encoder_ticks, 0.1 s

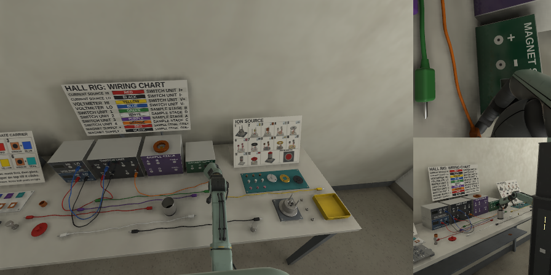R joints -86 14 85 0 -45 -53, 145 662 18, 51 40 -76, -58 81 4, 0, tips 18 43 149, 22 70 151, 8 52 87, -13 49 77. Torso joints 704. Base. Head 86 42. Camera 36 83 841, 5 74 -67, 100 -7 0
1067,2210,3014,2045,1536,1450,0,18,43,149,22,70,151,8,52,87,-13,49,77,704,0,0,2048,3026,2525

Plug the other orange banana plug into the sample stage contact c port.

1066,2208,3024,2043,1524,1452,0,22,60,142,25,51,144,8,52,83,-13,49,73,703,0,0,2048,3025,2525
